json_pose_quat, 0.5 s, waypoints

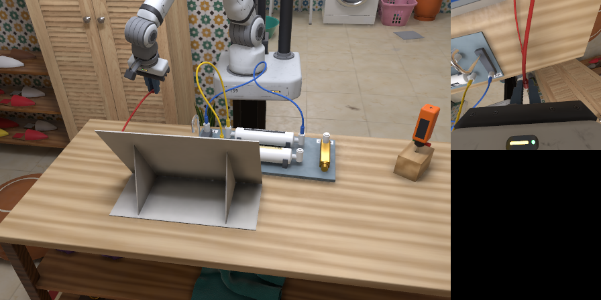R 464 -266 1039, -36 -7 -93, -19 -97 15, 11. Base. Camera 1548 103 1597, -80 -11 -58, -11 99 -3
{"arm": {"position": [0.464, -0.266, 1.039], "rotation": [0.057, 0.976, -0.108, -0.179], "gripper": 0.011}, "base": [0.000, 0.000, 0.000]}

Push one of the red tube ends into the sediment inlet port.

{"arm": {"position": [0.518, -0.131, 1.174], "rotation": [0.163, 0.970, -0.178, -0.013], "gripper": 0.000}}
